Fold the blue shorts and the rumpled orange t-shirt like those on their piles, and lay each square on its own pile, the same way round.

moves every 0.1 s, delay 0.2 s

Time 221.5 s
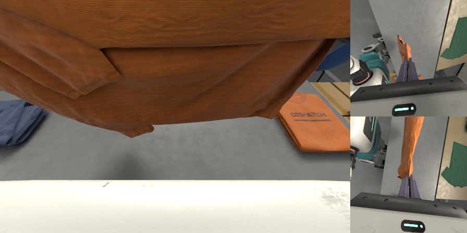C555 R567495306469593519497480598004e622488257 L421495303530593520497480598004e380486242 E500556

hold
hold
hold
hold
hold
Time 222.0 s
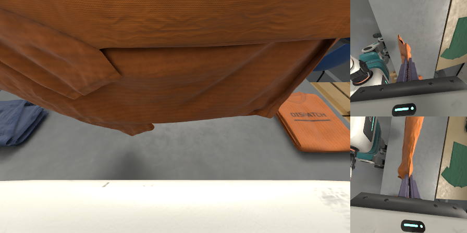C555 R567495306469593519498480598004e622488257 L421495303530593520497480598004e380486242 E500556

hold
hold
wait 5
R500501500 L500501500
R500505500 L500505500501500499500
R500511500501500501500 L500511500502501499500
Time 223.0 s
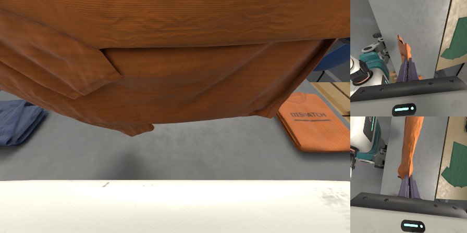C555 R567495306469593519498480598004e622488257 L421495303530593520497480598004e380486242 E500556

R500518500502500501500 L499518500503501500500e487520501
R501523501503500500500 L500523500503500500500e485525503
R501525503503500500500 L499525503503500500500e487525503
R500524506503500500500 L499524506503500500500e490522503
R500522511503500500500 L500522511502500500500e493517505
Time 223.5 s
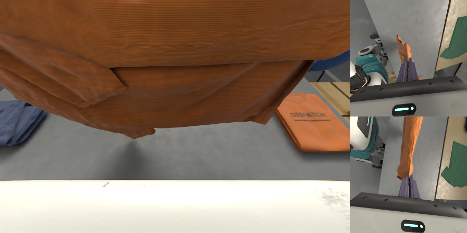C555 R567504307469592522498476597004e626493255 L421504303530592524498476597004e375495242 E500556

R500520515502500499500 L500520516502500500500
R500519518502500499500 L500518519502500501500
R499517520503500499500 L499517519503499501500
R500518519503500500500 L499518519
R500518518503500500500 L499519518503500500500
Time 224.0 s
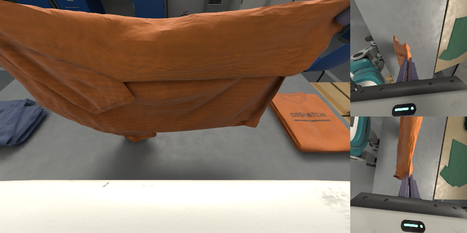C555 R567516314470592526497472596004e630500255 L421516311529592527498472596004e371503244 E500556

R500518518 L500519518
R500518518502500500500 L500518518503500501500
R500518518503500500500 L500518519
R500518519503501500500 L500518518502499500500
R499518519503501499500e500502502 L499518518503499500500
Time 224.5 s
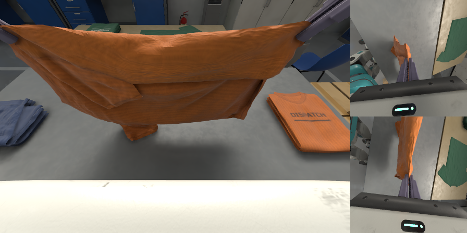C555 R567526325470591530497468595004e631504258 L421526321528591531498468595004e370507246 E500556

R499518519 L499518519503500500500
R499517519502500500500 L499517519503500500500
R500518519503500500500 L500517519
R500517519503500500500 L500517519502500501500
R500517519503500500500 L500517520503500501500e501499503
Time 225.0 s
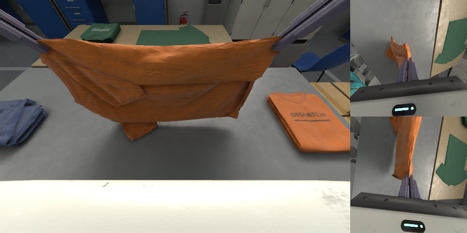C555 R567535334471590533498465594004e631506260 L421535330528589535498464593004e370509248 E500556

R500517520 L499517520
R500517520502501500500 L499516520503499500500
R500516520503501500500 L500516520503499500500
R499516520503500500500 L500516520503500501500
R500516520503500500500 L499516520
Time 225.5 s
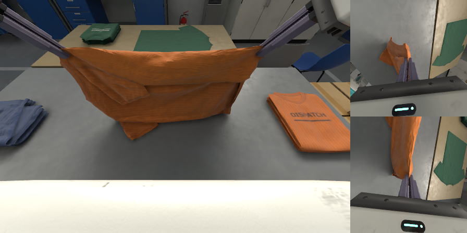C555 R566546346472588537498461592004e630508264 L420546342527588539497460592004e371509251 E500556

R500516521 L499516521502500500500
R500515521502500499500e495500509 L500516521503500500500
R500515521503500499500e495501509 L500515520503499500500
R500515520e495502509 L499515521503499500500
R500516520502501500500 L499515521
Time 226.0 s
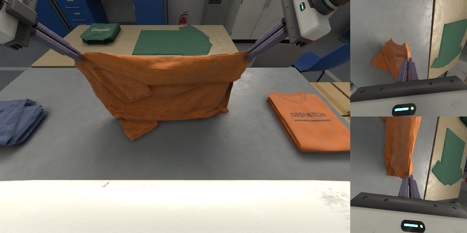C555 R566555358472587540497457590004e627510269 L420555354526587542498457590004e373510257 E500556

R499514522503501500500 L499515521502500501500
R499514521503500500500 L500513521503500501500
R500511517 L500510517
R500507512502500500500 L500507512502500500500
R500503506 L500504506
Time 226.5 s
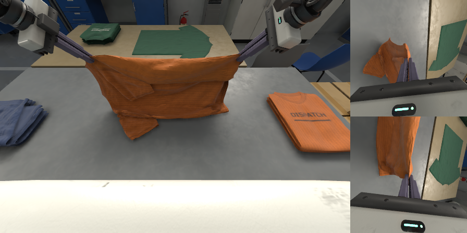C555 R566563369473586544498454589004e624512275 L420563365525586545498454589004e376510264 E500556

hold
hold
hold
hold
hold
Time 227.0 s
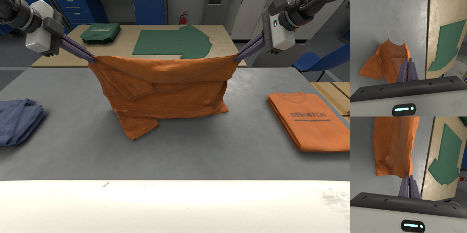C555 R566565372473585545498453588004e623512277 L420565368525585546498453588004e377511266 E500556

hold
hold
hold
hold
hold
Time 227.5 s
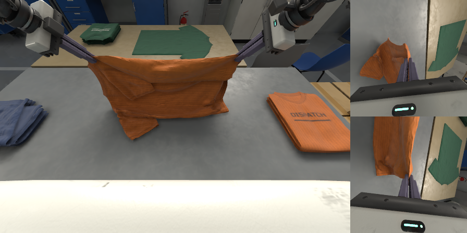C555 R566565371473585545498453588004e623512277 L420565368525585546498453588004e377511266 E500556

hold
hold
hold
hold
R500500495 L500500495e498497495
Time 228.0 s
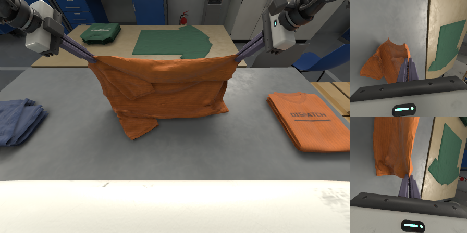C555 R566565371473585545498453588004e623512277 L420565368525585546498453588004e377511266 E500556

R501501489 L500500489501500499500
R501502483501499501500 L499501483
R501504478 L498504478501500499500
R501506477502499501500 L499507477502500499500
R501509478502499501500 L500509478502501499500
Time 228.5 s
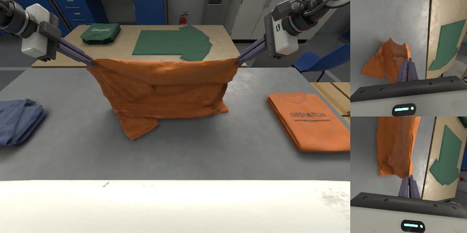C555 R566566366472584545498452588004e626513274 L420566362526584547498452588004e374511262 E500556

R500512480502499502500 L501511480501501498500
R500514481 L501514481501501498500
R500516482501499501500 L500516482502501499500
R500516483502499501500 L500517483502501499500
R501517484502499502500 L501517484501501499500
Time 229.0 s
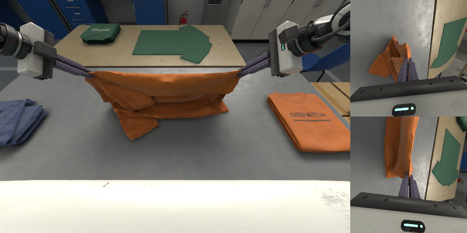C555 R566571355469582548498449586004e632518263 L420571352529582549497449586004e368519250 E500556

R501518485 L501518484501501499500
R500519485501499501500 L500518485502501499500
R500518484502499501500 L500518485502501498500
R501517485 L500518485
R501518485501499502500 L500518485502500499500
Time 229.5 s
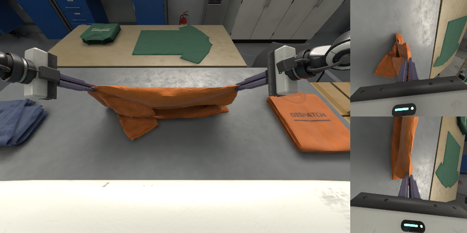C555 R566582346466580550497446584004e637524255 L420582342531580552498446584004e366527240 E500556

R500519485502499502500 L500519485502501499500
R500518484 L500518484502501499500
R500517484501499501500 L501517484501501499500
R501517484501499501500 L501517484501501499500
R501517483502499501500 L500517483501501499500
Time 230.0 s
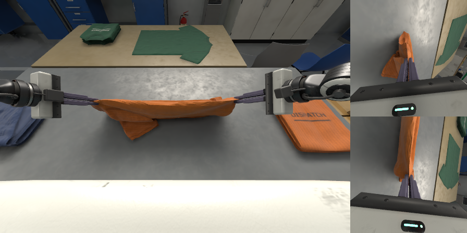C555 R567592337464577552498444583004e639529246 L420592333534577554498443582004e365534230 E500556

R500517483 L500516483501501499500
R500516483501499502500 L500517483501501499500
R501516483 L500517483501500498500e503501483
R501517482500499501500 L500516483501500498500e502497482
R500516483501499501500 L501516482501501499500
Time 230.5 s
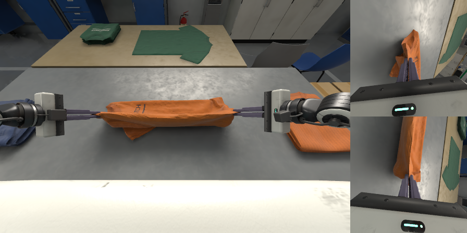C555 R567600329461575553498442581004e641532237 L421600325536576555498442581004e366539220 E500556

R500517483501499501500 L501516483501501499500
R501517483501499501500 L501517483501501499500
R500517482 L500517483501501499500e503495489
R500516482501499501500 L500516483501501499500e502492488
R501516483501499502500 L500516483501501499500e502492492
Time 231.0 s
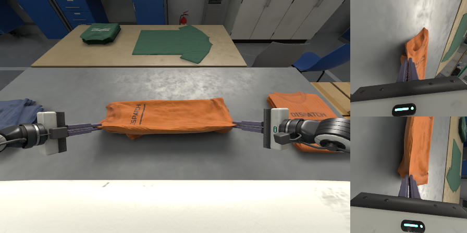C555 R567610318459574553498440580004e641534229 L421610314539573556497440580004e368538211 E500556

R501517483 L500517482501501499500e502492493
R501517483500499501500 L500517482501501499500e501490497
R500516484501499501500 L500516483e501489499
R500513487 L500513487500501499500e501494499
R500509490 L500509491
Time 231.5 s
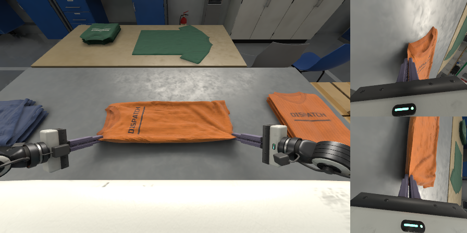C555 R568619308456572554498439579004e640534223 L421619305541571557498439579004e369534206 E500556

R500505495 L500505495
hold
R500500500500499501500
hold
L500500500501500500500
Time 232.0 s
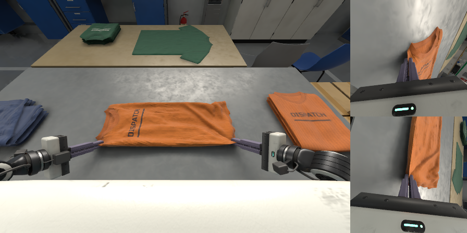C555 R568623305456571554498439579004e640535221 L421623301542571556498439579004e369532206 E500556

hold
hold
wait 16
R500499499501501500511 L500498499500500500512
R500497499501501500519 L500497498500500500519
R500497499 L500497498
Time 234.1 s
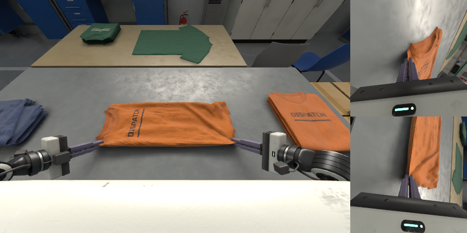C555 R568623305455571554498439579004e640534221 L421623301542571557498438579004e369532206 E500556

R500498498500500500522 L500497499500501499522
R500498497 L500498498
R501499496499500500500 L500499496499500500500
R503500492498499500500 L498500492498500500500
R504500488497499501500 L495500488498501499500
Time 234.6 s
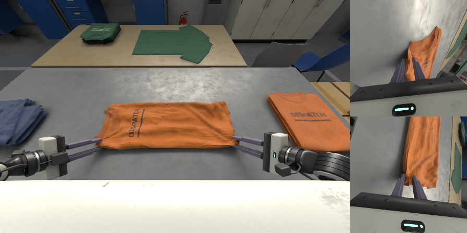C555 R568621304455571555498438579026e640534219 L421621300543571556498439579026e370532204 E500556

R506499486497499502500e499484495 L493499486497501499500e504502490
R508499486497499501503 L492499486496501499503e507503483
R510499488496499501500 L491498488496501498500
R510496491496499501506 L491496490496501498506
R508494495494500499500 L492494494494500501500
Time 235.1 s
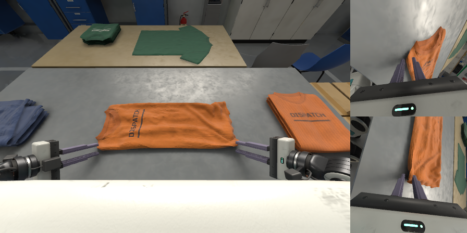C555 R570622298453573550498442582026e639528216 L418622294544573552498443582026e372533197 E500556

R505491498493501498509 L494491497493499502504
R505487499492502498500 L496488499492498502500
R504484499492502497503 L496485499492498503504
R503482499492501497500 L497483499492499503500
R502482500492501497505 L498482500492499503505
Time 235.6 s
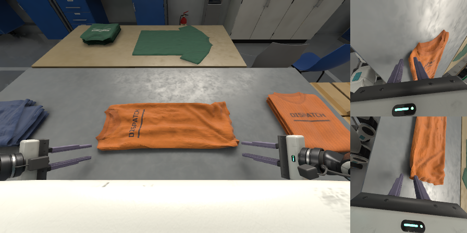C555 R575618295455579542498453588036e638523214 L414618291544579544497453588036e373530195 E500556

R500483501492501497500 L500482501492499503500
R499484502492501496506 L501483503492499504505
R498484504492501495500 L501484505492499505500
R497483507492501495505 L503484507492498505505
R495483509492502495500 L505483509492498504500
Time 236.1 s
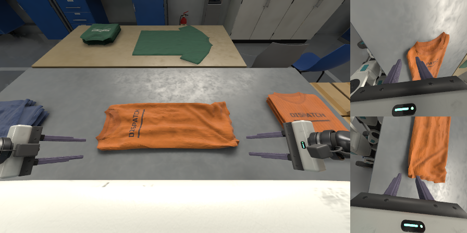C555 R575608295461587530498467594050e639524215 L413608291537587531498467594050e371527200 E500556

R495483511492502495505 L505482511492499504505
R494483512492501495500 L506482513492499505500
R493483512493501495500 L507484513492499504500
R495490507496501497500 L504491508495499502500
R499497502 L501497502499500501500
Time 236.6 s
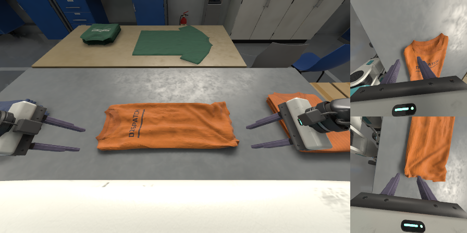C555 R573598300471594517498482598060e641530232 L416598296528594518498482598060e366529216 E500556

hold
R500500500
E498500
E481496
E453490
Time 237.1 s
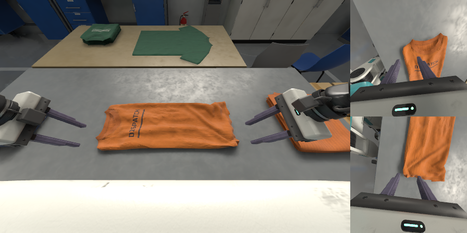C555 R572596302474596513498486599060e640532238 L417596298526596514498486599060e365529222 E500556

E423484
E407480
E412481
E438486
hold
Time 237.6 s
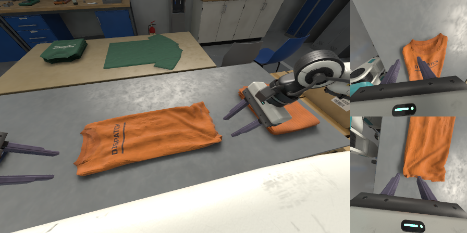C552 R556596314471596507477486596060e637532267 L405596277522596519476486596060e372530192 E488553

hold
hold
hold
hold
hold
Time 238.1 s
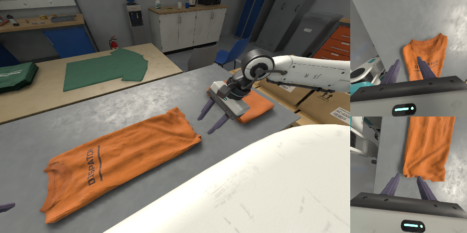C549 R533597325470596500452486586060e623533300 L398597249516596525451486586060e388531157 E472550

R494500503500496499500 L504500503499497499500
R487499506500493498503 L509499506499493499503
R480499509501489497500 L513499510499489499500
R475498511501486496500 L517498512498487498504
R472498512501484496500 L519498513498486498500
R472499511501484496500 L519499513498485498500
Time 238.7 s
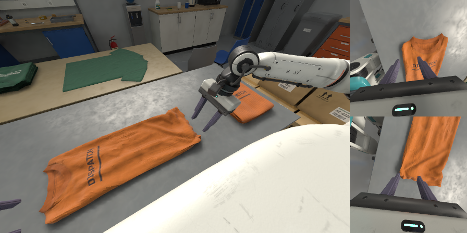C549 R526597328474597496440487579063e617536308 L402597252514596525441488580064e386531160 E472550

R472499510501485496500 L519499512498485498500
R472499509501485496503 L519499513499485498503
R472500508501484496500 L520500513499485498500
R472500508501484496500 L521500513498485498500
R471500508501485496500 L521500513498485498500
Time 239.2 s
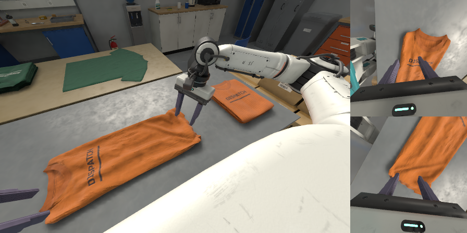C549 R512596333483598491420492560066e596541325 L412596258511596525422493562067e381533170 E472550

R471500508501485496503 L521500514498485498503
R472500506501485496500 L521499513498485497500
R472500505502485497500 L521499513498485497500
R470500505502485498500 L522500514499485498500
R468501505502485499503 L524501516499484499500e498502545
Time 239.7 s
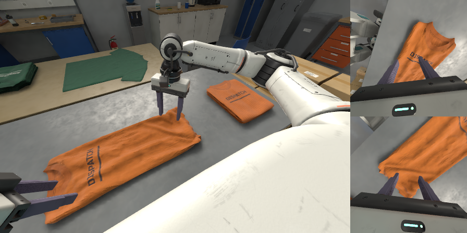C549 R494596337496599489405499531069e573541334 L424596266508597523406499535070e376536188 E472550

R465503504502485500500 L527503517500484500500e501502550
R462504503502485500500 L529504518500484500503e505503553
R461506502503485501500 L531506518500484499500e511505555
R461508502503486501500 L531507518500484500505e515505556
R460509502503486501500 L531509518500485500500
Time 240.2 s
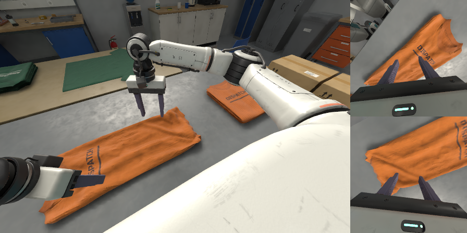C549 R475598339500600492400501502072e551540335 L439597276502597524400500506070e376537214 E472550

R460510500502486501504 L531509519500485499506
R462510500502485501500 L530511518500484499500
R466511500503485501505 L528512516500484500500
R470513499503485502500 L524513514500484500500
R475514498503486501500 L520513512500484500500
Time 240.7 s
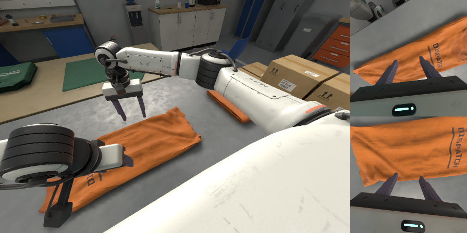C549 R454602339502600496404500474077e529540330 L456602286495597522403500476076e387541243 E472550

R481516497502487501500 L516516509500485499500
R486520497502489501500 L512520507500488499503
R490529498501494501500 L509528505500494500500
R493535497 L507535503500498500500e506515502
R496531498 L504531502
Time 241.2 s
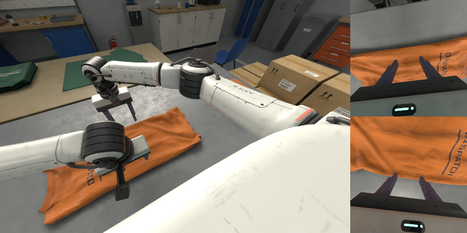C549 R443610338501600500412501452077e516542323 L465610291489598519412500452076e400547257 E472550

R499522499 L502522501
R500512499 L501511500
L500503500
hold
hold
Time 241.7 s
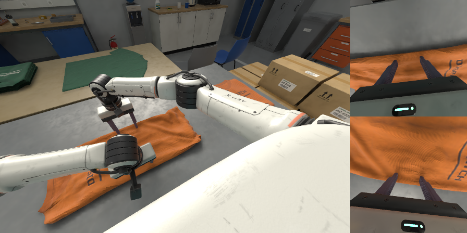C549 R441625337501600500413500451077e513549320 L467624292489598519413500450079e403554257 E472550

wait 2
R500501500 L500501500
R500503501 L500502500
R499504501 L500503500
R499504501 L500504500500500500497
R500504500 L500504500500500500509
R500504501 L500504500
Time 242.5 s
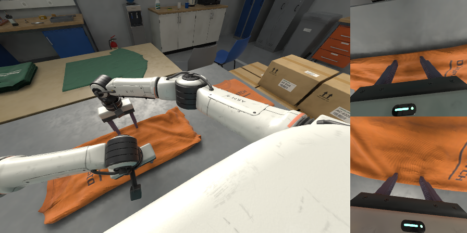C549 R441625337500600500413500451077e513549319 L467625292489598519413500451079e402554257 E472550

R500504501 L500503500
R499504501 L500503500
R499504501 L500503500
R500504501 L500503500
R500504501
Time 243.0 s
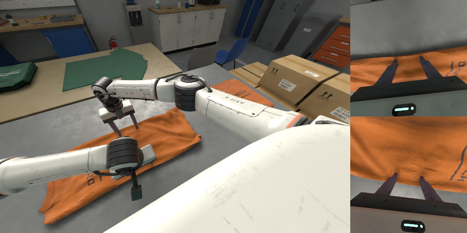C549 R441627338500600500413500451077e512550318 L467627292489598519413500451078e403555257 E472550

R500504501 L500503500
R500504501500499500494 L500504500500500500493
L500505500
hold
R500505501
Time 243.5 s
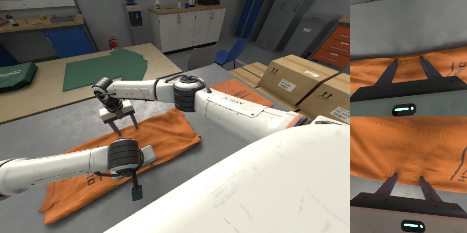C549 R441628338500600500413500451077e512550319 L467628292489597520413500451078e403556257 E472550

hold
hold
R500504501500501500494 L499504500500500500495
hold
R500505501500500499500
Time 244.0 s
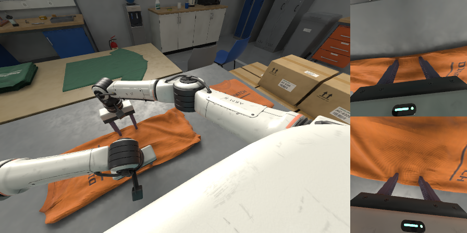C549 R440628338500600500413500450071e512550319 L467628293489597520413500451071e403556257 E472550

L499504500499500500500
R501505500500500500494 L499504500499500500493
hold
hold
R501505501
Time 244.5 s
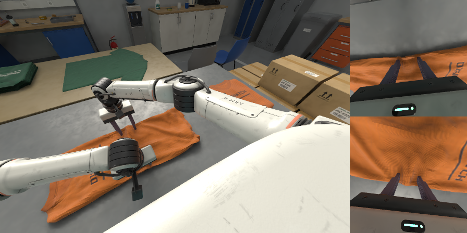C549 R440628338500600500413500451060e512550318 L467628293489597520413500451060e403556257 E472550

R501505501500500499494 L499505499500500500495
hold
hold
hold
R501505500500500500494 L499504500499500500493
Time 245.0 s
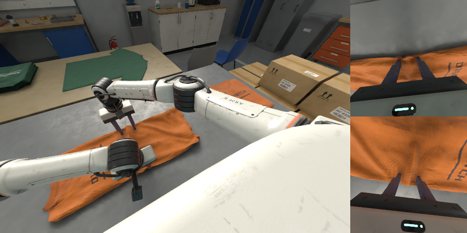C549 R440628338500600500413500451054e512550318 L467628293489597520413501451055e402556257 E472550

hold
hold
hold
R501506500500500499494 L499503500500500500495
hold
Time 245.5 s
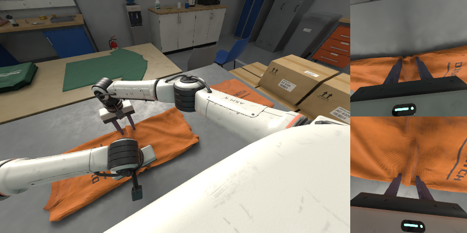C549 R440628338500600500413500451049e512550319 L467628293489597520413500451048e402556257 E472550

L499504499
hold
R501505500500500499494 L499504500499500500493
hold
R501506501
hold
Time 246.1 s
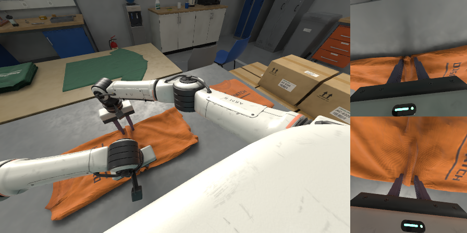C549 R440628338500600500413500451038e512550318 L467628293489597520413500451037e402556257 E472550

R501505500499500500494 L499504500500500500495
hold
R501506501
hold
R501506500500500499493 L499504499499500500493
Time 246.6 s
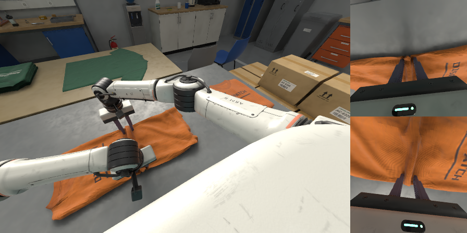C549 R440628338500600500413500451033e512550318 L467628293489597520413501451033e402556257 E472550

hold
R502505500
hold
R501506500500500500494 L500504500500500500494
hold
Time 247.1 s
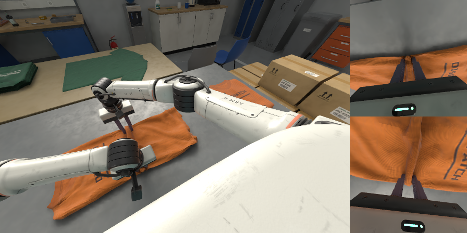C549 R440628338500600500413500450026e512550318 L467628293489597520413500451026e402556257 E472550

hold
hold
R501506500500500499493 L499504499499500500494
hold
hold
